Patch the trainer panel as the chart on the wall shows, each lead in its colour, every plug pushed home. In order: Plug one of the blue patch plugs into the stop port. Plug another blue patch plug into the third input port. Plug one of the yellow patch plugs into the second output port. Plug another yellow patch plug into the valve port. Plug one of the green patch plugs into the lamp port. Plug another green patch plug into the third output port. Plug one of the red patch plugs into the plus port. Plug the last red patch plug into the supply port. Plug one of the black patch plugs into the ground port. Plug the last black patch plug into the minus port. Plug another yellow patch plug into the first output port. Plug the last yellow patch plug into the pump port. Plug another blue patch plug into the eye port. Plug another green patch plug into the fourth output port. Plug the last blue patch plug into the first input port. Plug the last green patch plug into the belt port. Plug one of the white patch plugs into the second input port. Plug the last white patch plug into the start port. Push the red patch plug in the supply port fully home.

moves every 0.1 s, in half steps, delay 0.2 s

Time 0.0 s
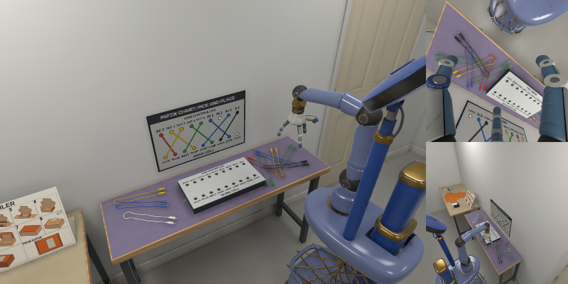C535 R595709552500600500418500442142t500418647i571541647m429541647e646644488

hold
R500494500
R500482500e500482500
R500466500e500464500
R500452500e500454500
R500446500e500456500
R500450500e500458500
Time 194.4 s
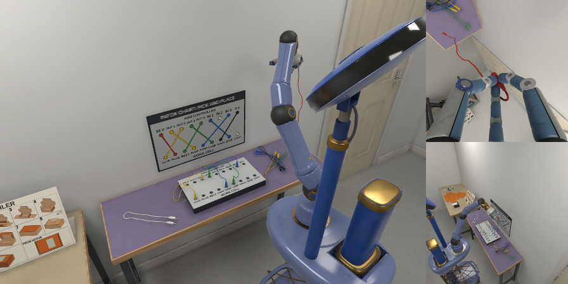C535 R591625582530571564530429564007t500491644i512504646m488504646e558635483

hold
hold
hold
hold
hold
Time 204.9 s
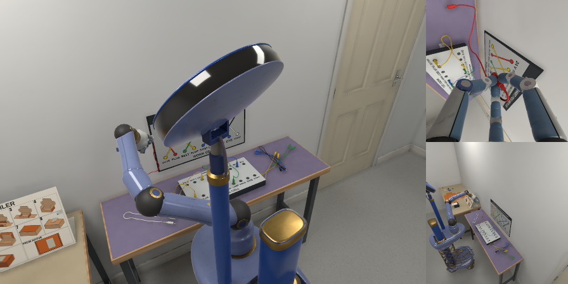C535 R407686520507570571507429570007t500491644i512504646m488504646e437664405

R599540502504516498500
R599544502504514498500
R588548501494504496500
R564554502478484496500
R549556504466466495500
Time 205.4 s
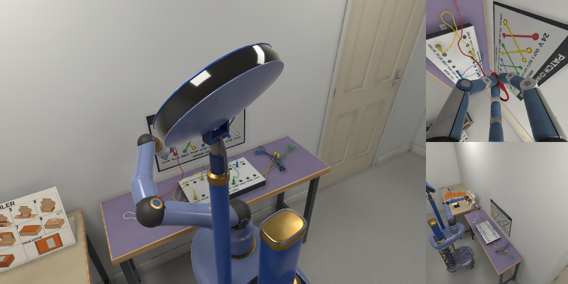C535 R436698520518567572516426565007t500491644i512504646m488504646e439666396

R543556505462458495500
R542556504462456496500e574402572
R545556504464452496500e581412585
R547558505469448496500e589420592
R549558504474446497500e593432592
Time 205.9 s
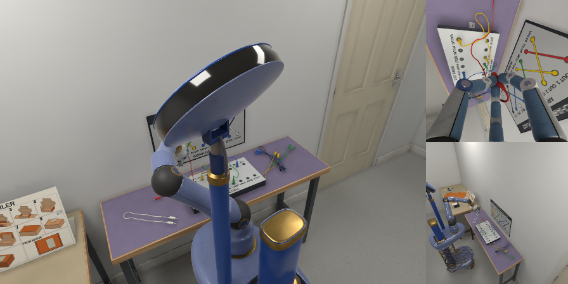C535 R447712520503584554492446584007t500491644i512504646m488504646e453644407

R547558504482444500500
R548560503489442501500
R548560503496440506500
R546558502501442511500e562490574
R542558499505444515500e531504572
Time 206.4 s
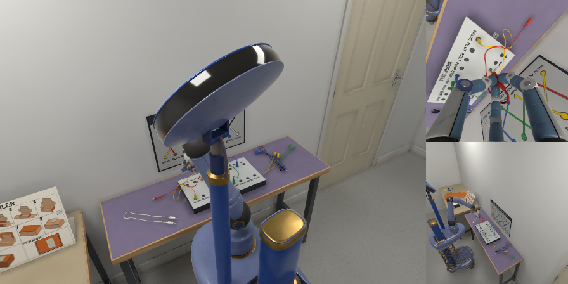C535 R459730521481593531445463575007t500491644i512504646m488504646e477628431

R538562499509446518500e507516581
R535570503512446523500e494532599
R530580503513448527500e486554623
R524586504513456527500e486570628
R517586503511470521500e489576617
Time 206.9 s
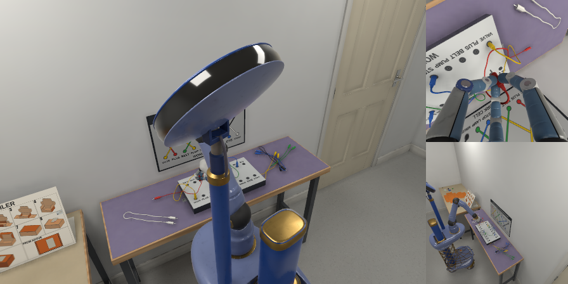C535 R468746521453586521423448538006t500491644i512504646m488504646e484630452

R510568502506484513500
R504534500
hold
R501500497500500500500
hold
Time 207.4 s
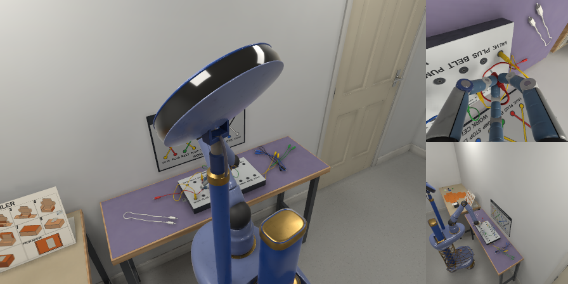C535 R470761521439577516425437519006t500491644i512504646m488504646e482645476

hold
R500516500
R500528500
R501522502
R500508500
hold
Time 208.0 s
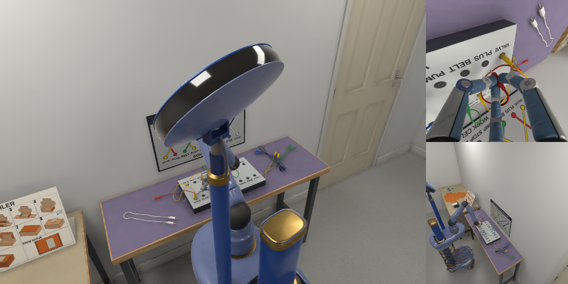C535 R471764521439577516425437519006t500491644i512504646m488504646e482647478

hold
hold
R501508497504500500500
R502516495509500500500
R502516495
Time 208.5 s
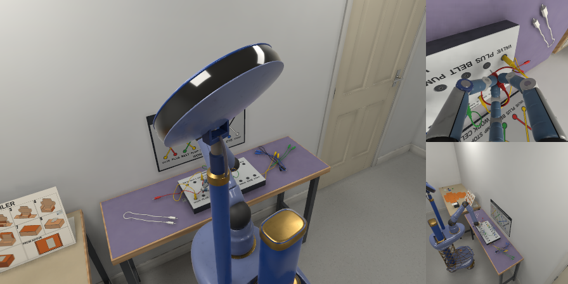C535 R470766521439577516425436519006t500491644i512504646m488504646e481648479

R501510497
R500506500
R500506500
R500506500
R500506500
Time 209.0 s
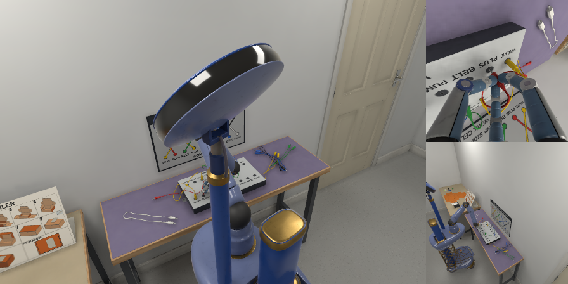C535 R471769520439577519425436517006t500491644i512504646m488504646e481650481

R500504500m509498496
hold
hold
Rt500501500
hold
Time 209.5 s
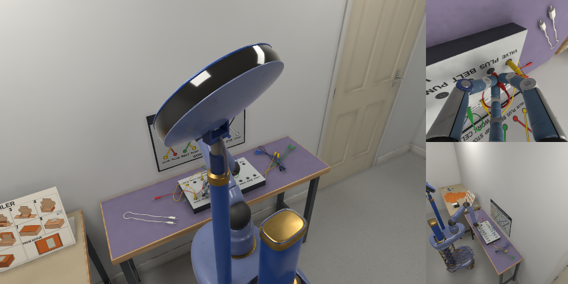C535 R471770520439577519425436517006t500491644i512504646m488504646e481651482

hold
R500504500t500503498i488496494m511496494
R500506500
R500508500
R500508500i487495494m512496494
hold
Rt500502500
Rt500502499
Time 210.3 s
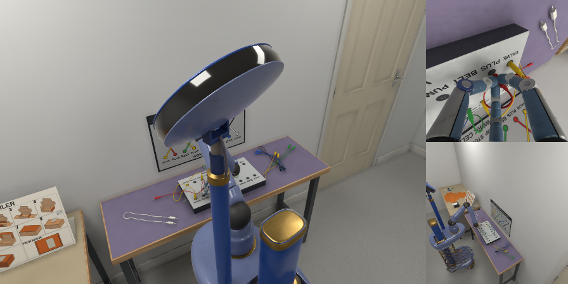C535 R471771520438576519425436517003t500494643i510503645m489503645e481651483

Ri489497494
Rt500492503i503505501m498505502
Rt500486503i508509501m492509502
Ri510510501m491510502
Rt500493501i509509501m491509501
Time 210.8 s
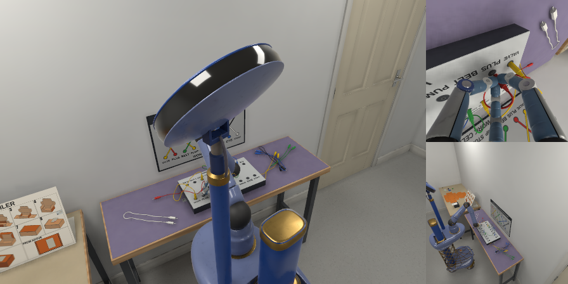C535 R471771520439577519425436517003t500493644i510503646m489503645e481652483

R500500500501498497500i503502500m497502500
R496494502496494482500i499499500m501499499
R492486502489490461500i498497500m502497500
R487480502487488444500m502498500
R487478504488486437500e418484420
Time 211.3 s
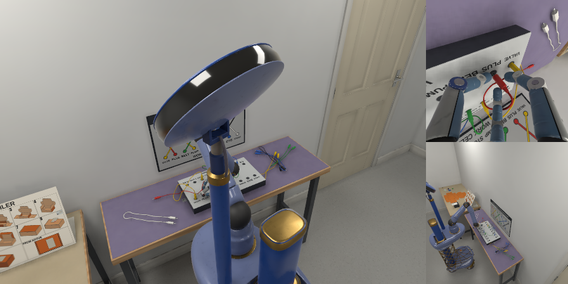C535 R471771520442580517422440516027t500480646i519512646m481512647e479650481

R486480507487488439500
R486484507488490445500
R491488504492492457500
R495490503496494470500
R496494502498496483500
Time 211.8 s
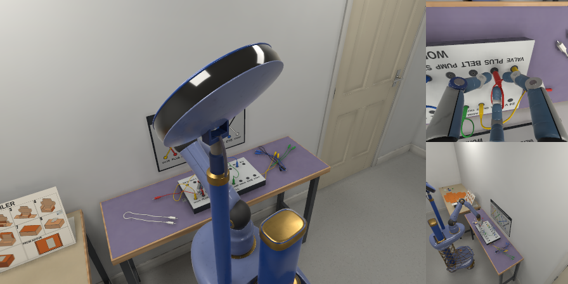C535 R469767521486599502402486511024t500480646i517510647m483510647e460648464

R498498501
hold
hold
hold
hold
hold
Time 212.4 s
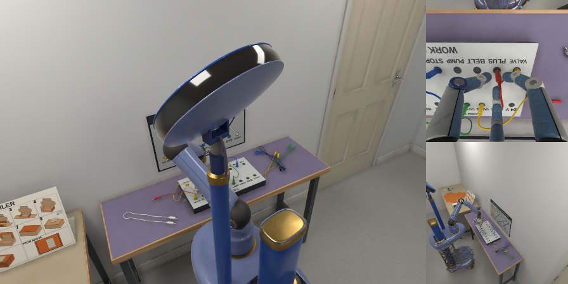C535 R468766521500600500400500508024t500480646i517510647m483510647e453652460

hold
R499502498
hold
R500500500
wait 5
R495500503
R491500504
hold
hold
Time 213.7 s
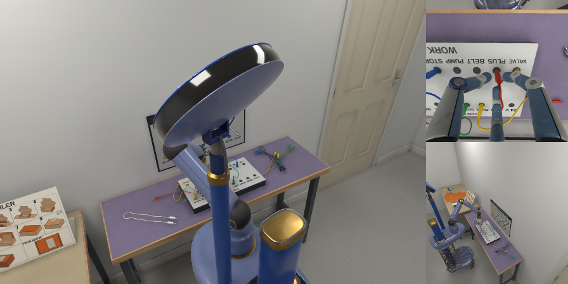C535 R468766521500600500400500508024t500480646i517510647m483510647e453652460

hold
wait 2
R500498500t500505500i496498500m505497500
R500496500
Rt500505500i496498500
Rt500505500i495497500m505497500
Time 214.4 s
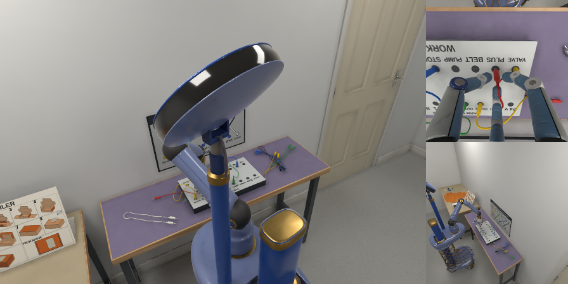C535 R467766521500600500400500508020t500482646i516509647m485509647e453652460

R500502500t500505500m505497500
Rt500505500i495497500m505497500
Rt500505500i495497500m506497500
Rt500499500i499500500m506497500
R504504498m506497499
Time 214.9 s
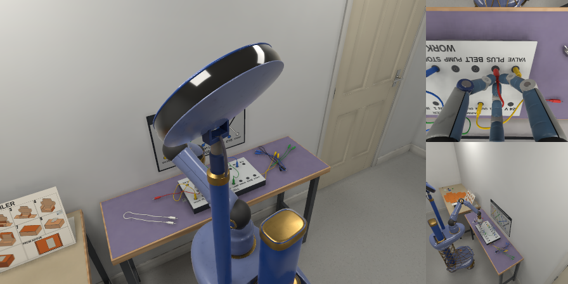C535 R467766521500600500400500508006t500489647i510506647m491505647e453652460

R506508499t500503499i496497498m503499498
R506512499t500509496i489493494m508495494
R504516498t500509497i490494495m507496495
R502520499
R502524499
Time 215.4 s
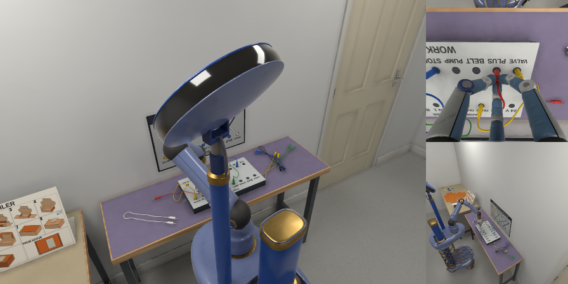C535 R468767521500600500400500508002t500490647i509507647m496503646e453652460

R500522500
hold
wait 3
R501510497t500505497i494494496m505497497
R501508497t500498499i500498498m497501499
R499506498t500491499i507502499m489506500
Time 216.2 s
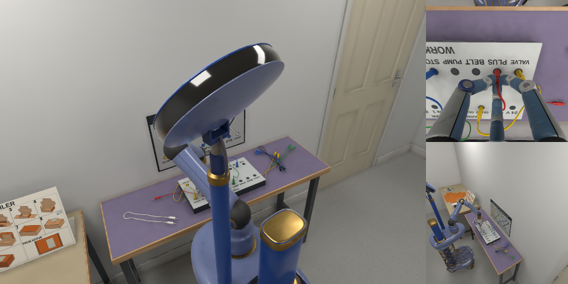C535 R468769521500600501400500507001t500490647i508507647m495503646e453653462

R499502498t500489500i510503500m487507501
R499498498t500489500i511504501m487508501
R500490500t500495501i506503501m492505501
R500480500m497502500e499494489
R500468500e502490486
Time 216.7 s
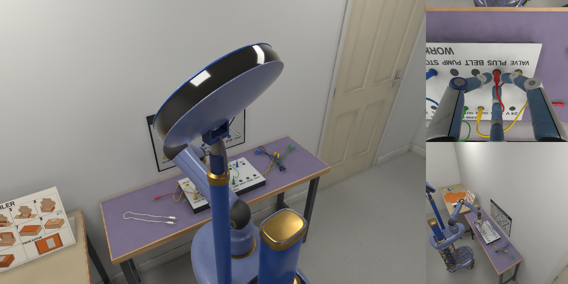C535 R468769521500600500400500507022t500480646i517510646m484509646e453653461

R500454500t500501500m501500500e507480479
R500442500498502501500e511476477
R495436503497516504500
R486440507496530509500
R479456508493542513500
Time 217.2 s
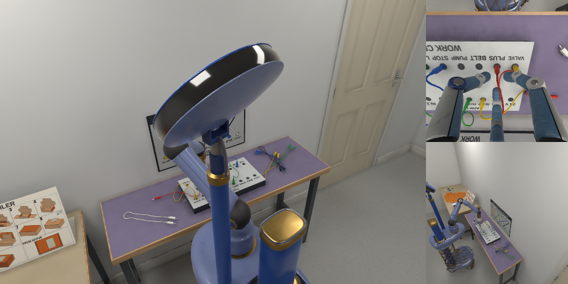C535 R468759521500600500400500508027t500478647i519511646m481511647e455649457

R474472511489550514500
R470484513487554513500e493514517
R467488514487556513500e489518519
R465492515484556513500e493520521
R463494516482556513500e496520524
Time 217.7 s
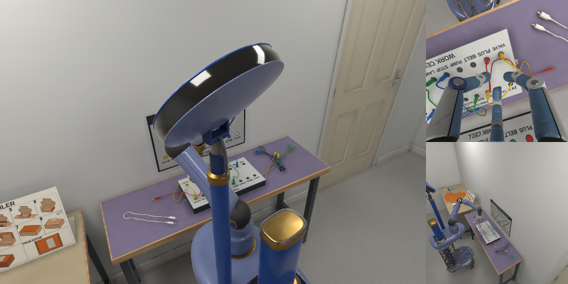C535 R462749523489599495411493545027t500479647i519511646m482511646e456647456

R463496516481554512500e496520524
R462496514481552512500e496518524
R461498515479552511500e496520524
R459500516477552512500e497522526
R459502516476552510500e497524526
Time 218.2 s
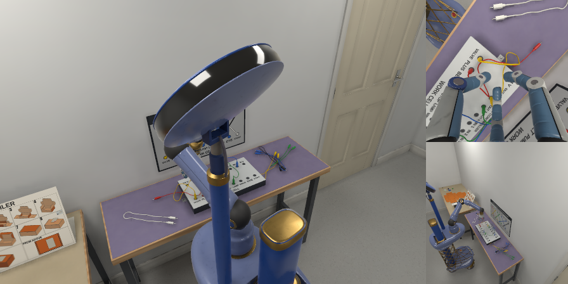C535 R453747527477597488441495580027t500479647i519511646m482511646e454653462

R459502516475552508500e497524526
R459506516472552507500e498526528
R459508516470552508500e500526527
R459508516470550508500
R460510513470548506500
